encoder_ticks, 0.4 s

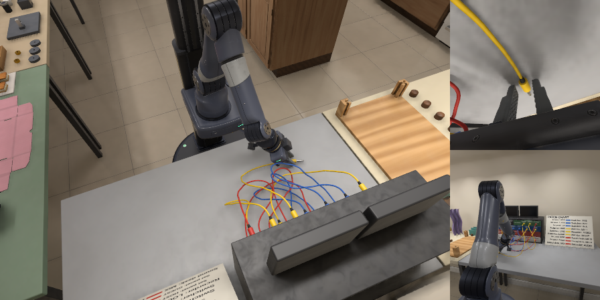R joints -6 31 105 54 41 -106, 473 163 21, 18 55 -82, -95 32 0, 26. Torso joints 387. Base. Camera 927 -212 886, -56 16 -82, 36 93 -6
1977,2406,3244,2659,2510,841,26,387,0,0,2048

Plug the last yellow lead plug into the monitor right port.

1975,2411,3246,2666,2504,834,26,387,0,0,2048
